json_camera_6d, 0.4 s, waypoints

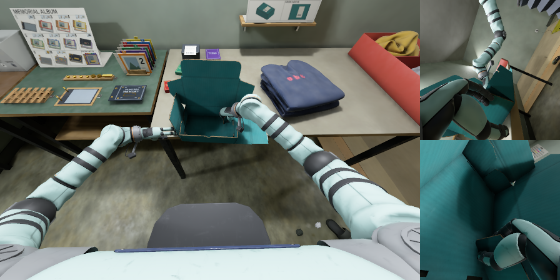R 81 -100 699, 12 30 94, -86 -45 26, 0, tips 16 30 104, 17 41 105, 3 42 103. L -176 -21 620, 53 6 84, -81 31 49, 48, tips 13 -9 104, 18 -69 105, 3 -69 105. Base. Head -1 52. Camera 1360, 0 -52 -85
{"right": {"position": [0.081, -0.100, 0.699], "rotation": [-0.502, 0.840, -0.206, -0.856, -0.448, 0.256], "gripper": 0.000, "thumb": [0.016, 0.030, 0.104], "index": [0.017, 0.041, 0.105], "middle": [0.003, 0.042, 0.103]}, "left": {"position": [-0.176, -0.021, 0.620], "rotation": [0.230, 0.949, -0.216, -0.814, 0.309, 0.491], "gripper": 0.048, "thumb": [0.013, -0.009, 0.104], "index": [0.018, -0.069, 0.105], "middle": [0.003, -0.069, 0.105]}, "base": [0.000, 0.000, 0.000], "head": [-0.023, 0.905]}

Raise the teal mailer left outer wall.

{"right": {"position": [0.080, -0.093, 0.708], "rotation": [-0.493, 0.843, -0.213, -0.860, -0.437, 0.262], "gripper": 0.000, "thumb": [0.014, 0.042, 0.100], "index": [0.017, 0.034, 0.102], "middle": [0.003, 0.041, 0.104]}, "left": {"position": [-0.167, -0.031, 0.622], "rotation": [0.226, 0.878, -0.422, -0.800, 0.414, 0.435], "gripper": 0.048, "thumb": [0.013, -0.009, 0.104], "index": [0.018, -0.069, 0.105], "middle": [0.003, -0.072, 0.105]}, "base": [0.000, 0.000, 0.000], "head": [-0.023, 0.905]}
